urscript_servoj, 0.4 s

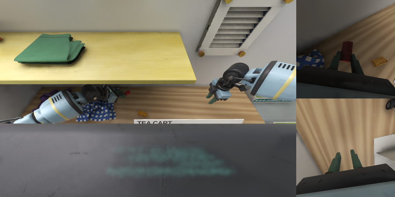R joints 100 64 -108 103 -96 70 -50, 435 -372 121, 0 0 -100, -100 0 0, 31. L joints 49 49 -58 104 -122 40 -4, 500 173 82, 47 -53 -71, -75 -66 0, 31. Torso joints 494. Base. Head 0 57. Camera 115 0 624, 55 0 -84, 0 -100 0
servoj([1.7473, 1.1085, -1.8831, 1.7926, -1.6762, 1.2240, -0.8676]) # right
rq_move(184) # right
servoj([0.8565, 0.8577, -1.0209, 1.8115, -2.1318, 0.7022, -0.0691]) # left
rq_move(184) # left
set_torso([0.494])
set_base([0.000, 0.000, 0.0000])
set_head([0.0008, 0.9944])

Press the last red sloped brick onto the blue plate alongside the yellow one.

servoj([1.7460, 1.1081, -1.8835, 1.7916, -1.6761, 1.2226, -0.8680]) # right
servoj([0.9067, 0.6138, -1.1313, 1.7372, -2.1822, 0.7584, -0.1481]) # left
rq_move(227) # left
set_head([0.0021, 0.9922])
